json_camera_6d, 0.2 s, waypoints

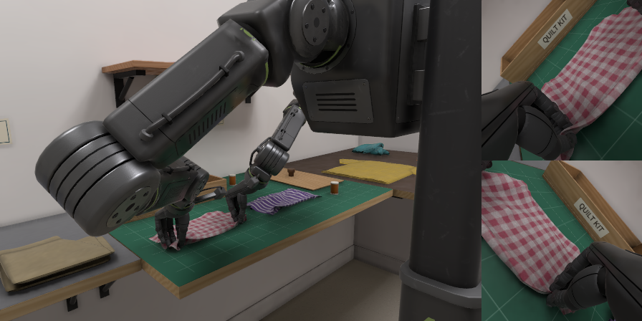R -11 158 890, 0 98 20, -84 -11 54, 0, tips 12 27 106, 17 39 104, 3 39 106, -11 38 102, -23 40 92. L -145 187 758, 1 98 21, 52 18 -84, 0, tips 14 -26 103, 17 -38 104, 4 -39 104, -11 -39 103, -23 -40 92. Base. Camera 336, -2 -98 -19
{"right": {"position": [-0.011, 0.158, 0.890], "rotation": [-0.550, 0.171, -0.818, -0.835, -0.110, 0.539], "gripper": 0.000, "thumb": [0.012, 0.027, 0.106], "index": [0.017, 0.039, 0.104], "middle": [0.003, 0.039, 0.106], "ring": [-0.011, 0.038, 0.102], "little": [-0.023, 0.040, 0.092]}, "left": {"position": [-0.145, 0.187, 0.758], "rotation": [0.854, -0.114, 0.508, 0.520, 0.176, -0.836], "gripper": 0.000, "thumb": [0.014, -0.026, 0.103], "index": [0.017, -0.038, 0.104], "middle": [0.004, -0.039, 0.104], "ring": [-0.011, -0.039, 0.103], "little": [-0.023, -0.040, 0.092]}, "base": [0.000, 0.000, 0.000]}

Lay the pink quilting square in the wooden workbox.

{"right": {"position": [-0.011, 0.141, 0.897], "rotation": [-0.550, 0.171, -0.817, -0.835, -0.112, 0.539], "gripper": 0.001, "thumb": [0.015, 0.054, 0.096], "index": [0.016, 0.029, 0.099], "middle": [0.004, 0.033, 0.102], "ring": [-0.011, 0.038, 0.102], "little": [-0.023, 0.041, 0.092]}, "left": {"position": [-0.155, 0.168, 0.755], "rotation": [0.854, -0.115, 0.508, 0.521, 0.175, -0.836], "gripper": 0.000, "thumb": [0.014, -0.042, 0.098], "index": [0.016, -0.030, 0.100], "middle": [0.004, -0.035, 0.102], "ring": [-0.011, -0.039, 0.103], "little": [-0.023, -0.040, 0.092]}, "base": [0.000, 0.000, 0.000]}
